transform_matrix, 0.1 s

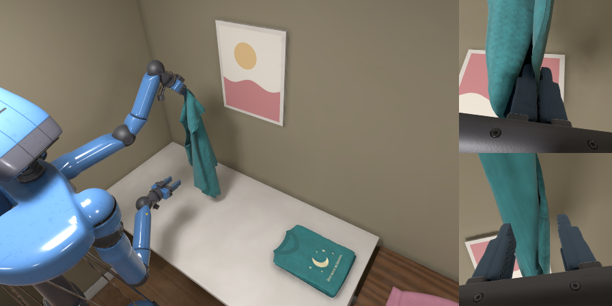R 568 47 1148, 97 13 -20, -13 99 0, 49. L 770 43 1556, 57 -13 -81, 21 98 0, 7. Base. Camera -127 -966 2286, 58 51 -64, 61 -79 -8
right matrix: -0.201 -0.134 0.970 0.568 -0.025 0.991 0.132 0.047 -0.979 0.003 -0.203 1.148; gripper: 0.049
left matrix: -0.790 0.214 0.574 0.770 0.172 0.977 -0.128 0.043 -0.588 -0.002 -0.809 1.556; gripper: 0.007
base: 0.000 0.000 0.000

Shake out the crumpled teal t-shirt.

right matrix: -0.190 -0.099 0.977 0.595 -0.017 0.995 0.098 0.061 -0.982 0.002 -0.191 1.172; gripper: 0.036
left matrix: -0.790 0.214 0.574 0.770 0.171 0.977 -0.129 0.044 -0.589 -0.004 -0.808 1.556; gripper: 0.000
